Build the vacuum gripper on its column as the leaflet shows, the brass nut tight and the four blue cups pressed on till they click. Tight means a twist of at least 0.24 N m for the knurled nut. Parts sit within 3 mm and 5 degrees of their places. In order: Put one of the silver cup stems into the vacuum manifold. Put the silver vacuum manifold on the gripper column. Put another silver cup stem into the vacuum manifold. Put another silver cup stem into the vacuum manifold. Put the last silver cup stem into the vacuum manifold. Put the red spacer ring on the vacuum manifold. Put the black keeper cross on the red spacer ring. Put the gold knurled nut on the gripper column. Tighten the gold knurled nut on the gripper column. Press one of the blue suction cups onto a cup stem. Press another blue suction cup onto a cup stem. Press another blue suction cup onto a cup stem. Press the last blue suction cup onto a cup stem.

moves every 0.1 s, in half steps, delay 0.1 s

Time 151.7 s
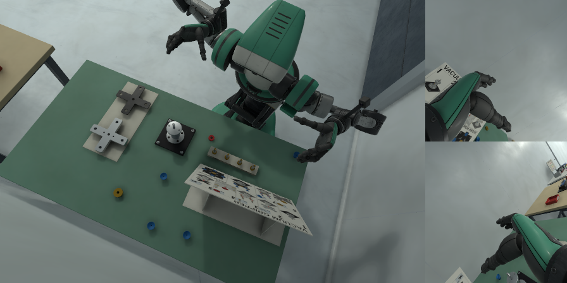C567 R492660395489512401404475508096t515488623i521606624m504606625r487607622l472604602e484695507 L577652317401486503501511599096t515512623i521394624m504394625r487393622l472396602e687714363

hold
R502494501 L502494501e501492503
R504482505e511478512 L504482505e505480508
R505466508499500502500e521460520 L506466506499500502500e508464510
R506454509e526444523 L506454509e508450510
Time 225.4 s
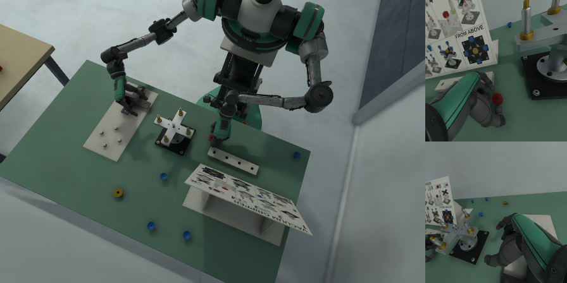C567 R443721376571564471462500408046t515505624i515589625m506544574r490540566l479539559e456722481 L519750356471596501504500600025t516481607i517426607m506456574r490460566l478461560e619692375

hold
hold
hold
hold
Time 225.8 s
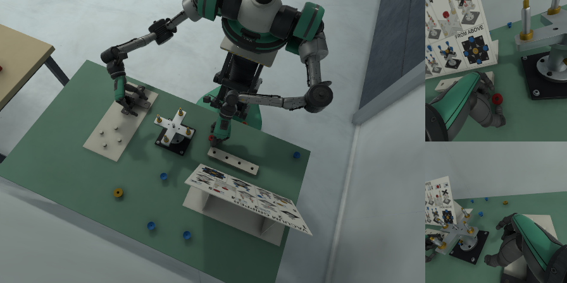C567 R443721376571564471462500408046t515505624i515589625m506544574r490540566l479539559e456722481 L519750356471596501504500600025t516481607i516426608m506456574r490460566l478461560e619692375

Li499499501
Lt500499500i500500501
L502500501t501495500i501504501
Li501505500
L500500500i500505500
Lt500497500i500505500
Li500505500
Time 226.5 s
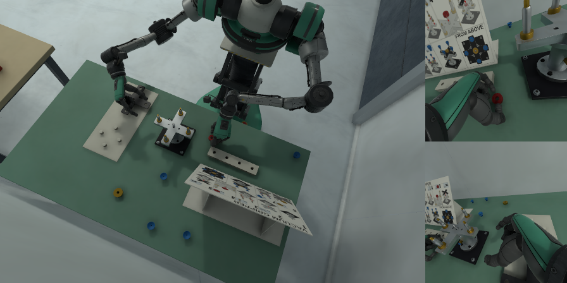C567 R443721376571564471462500408046t515505624i515589625m506544574r490540566l479539559e456722481 L519750356471596501504500600017t517476607i517431608m506456574r490460566l478461560e619692375

Lt500498500i501505500
Lt501497500i501505500
Lt501497500i501505500
Lt500496500i500505500
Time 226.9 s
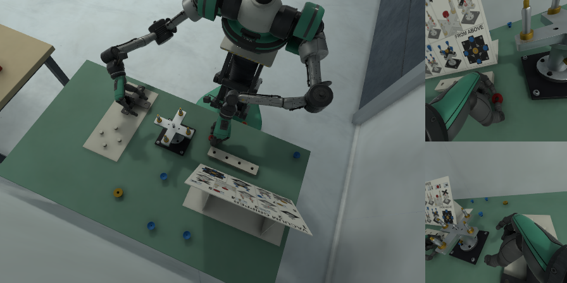C567 R443721376571564471462500408046t515505624i515589625m506544574r490540566l479539559e456722481 L519750356471596501504500600011t517473607i518438608m506456574r490460566l478461560e619692375

Lt500496500i500505500
Lt500496500i501505500
Lt500496500i501505500
Lt500496499i501505499
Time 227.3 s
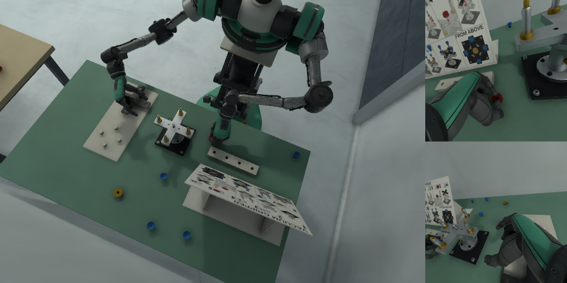C567 R443721376571564471462500408046t515505624i515589625m506544574r490540566l479539559e456722481 L519750356471596501504500600003t518468607i519444608m506456574r490460566l478461560e619692375

Lt500496499i500505499
Lt500497500
Lt500497500
Lt500497500
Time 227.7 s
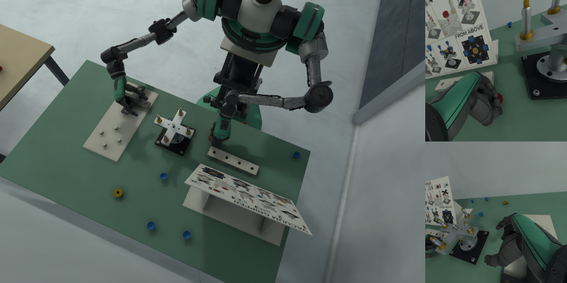C567 R443721376571564471462500408046t515505624i515589625m506544574r490540566l479539559e456722481 L519750356471596501504500600000t518463607i519449608m506456574r490460566l478461560e619692375

L500502500t500495500
Lt500495500
Lt500499499
Lt501498498i501503499m500500498r500500498l501500498
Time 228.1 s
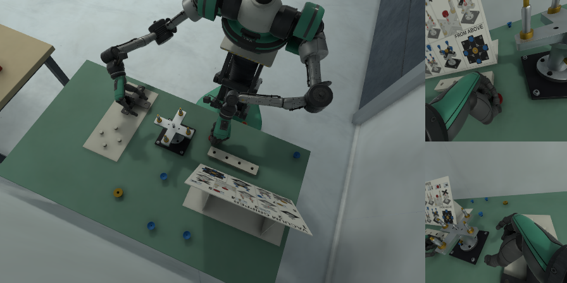C567 R443721376571564471462500408046t515505624i515589625m506544574r490540566l479539559e456722481 L519750356471596501504500600000t517460607i519448608m506456574r490460566l478461560e619692375

Li501503498m500500497r500500497l501500497
Lr500500498l501500498
L500498500500494500500t500501499i500499499r500500499l500500499
L502496501500488500500t499509502i498488501m500500501r500500501l500500501
L501494503500480500500t499517501i498481501m500500503r500500502l500500502
